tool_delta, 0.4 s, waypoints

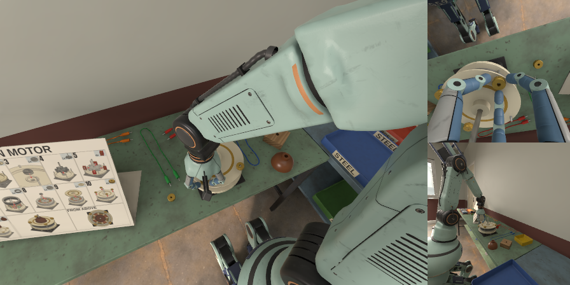R -28 514 225, 0 100 0, -93 0 36, 32, tips 0 -24 146, 21 12 146, -21 12 147. Base. Head -25 55. Camera 623, 0 82 57, 100 0 0

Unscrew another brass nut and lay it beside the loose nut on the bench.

R501500500500501606501t500500500i499500500m500500500 B500500500 E499500
